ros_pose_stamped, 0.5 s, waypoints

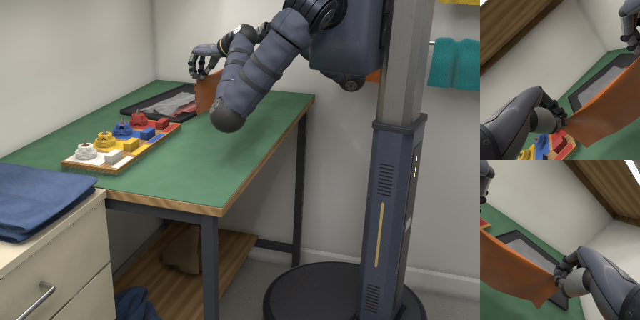R 524 -148 174, 40 2 -92, 91 10 40, 0, tips 15 43 121, 21 56 125, 4 57 124, -12 54 121, -28 56 109. L 511 65 173, 41 2 -91, -91 4 -40, 0, tips 14 -39 126, 21 -51 126, 3 -50 126, -13 -47 121, -28 -49 109. Base. Camera -512 1481 596, 49 -79 -38, -85 -53 0
right_pose: {position: {x: 0.5238, y: -0.1481, z: 0.1743}, orientation: {x: 0.654, y: 0.728, z: 0.145, w: 0.143}}
right_gripper: {position: 0.0000}
right_thumb: {thumb_x: 0.0150, thumb_y: 0.0434, thumb_z: 0.1215}
right_index: {index_x: 0.0214, index_y: 0.0558, index_z: 0.1246}
right_middle: {middle_x: 0.0041, middle_y: 0.0565, middle_z: 0.1240}
right_ring: {ring_x: -0.0123, ring_y: 0.0537, ring_z: 0.1214}
right_little: {little_x: -0.0278, little_y: 0.0556, little_z: 0.1091}
left_pose: {position: {x: 0.5113, y: 0.0652, z: 0.1731}, orientation: {x: -0.681, y: 0.703, z: -0.135, w: 0.157}}
left_gripper: {position: 0.0000}
left_thumb: {thumb_x: 0.0139, thumb_y: -0.0390, thumb_z: 0.1255}
left_index: {index_x: 0.0209, index_y: -0.0510, index_z: 0.1258}
left_middle: {middle_x: 0.0034, middle_y: -0.0499, middle_z: 0.1258}
left_ring: {ring_x: -0.0127, ring_y: -0.0473, ring_z: 0.1214}
left_little: {little_x: -0.0279, little_y: -0.0487, little_z: 0.1092}
base: {forward: 0.0000, left: 0.0000, turn_left: 0.000}

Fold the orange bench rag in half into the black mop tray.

right_pose: {position: {x: 0.5587, y: -0.1532, z: 0.1766}, orientation: {x: 0.652, y: 0.726, z: 0.155, w: 0.153}}
right_thumb: {thumb_x: 0.0160, thumb_y: 0.0488, thumb_z: 0.1199}
right_index: {index_x: 0.0208, index_y: 0.0500, index_z: 0.1225}
right_middle: {middle_x: 0.0041, middle_y: 0.0563, middle_z: 0.1240}
right_ring: {ring_x: -0.0123, ring_y: 0.0536, ring_z: 0.1214}
right_little: {little_x: -0.0277, little_y: 0.0556, little_z: 0.1091}
left_pose: {position: {x: 0.5460, y: 0.0598, z: 0.1764}, orientation: {x: -0.679, y: 0.702, z: -0.141, w: 0.166}}
left_thumb: {thumb_x: 0.0164, thumb_y: -0.0590, thumb_z: 0.1185}
left_index: {index_x: 0.0199, index_y: -0.0405, index_z: 0.1222}
left_middle: {middle_x: 0.0039, middle_y: -0.0454, middle_z: 0.1237}
left_ring: {ring_x: -0.0127, ring_y: -0.0472, ring_z: 0.1214}
